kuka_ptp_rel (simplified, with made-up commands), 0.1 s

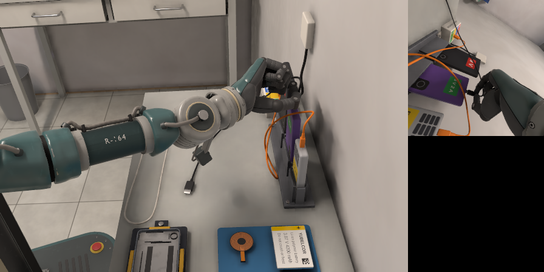R joints -3 53 -12 95 5 10 -32, 597 -351 176, 94 -30 -16, 33 93 16, 0, tips 15 40 107, 19 52 109, 7 45 63, -11 43 55, -22 42 51. Torso joints 837. Base. Camera 253 -897 597, 22 75 -63, 94 -33 -6

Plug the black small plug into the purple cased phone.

PTP_REL {A1 -0.06, A2 0.15, A3 0.09, A4 0.22, A5 0.07, A6 -0.15, A7 0.09}
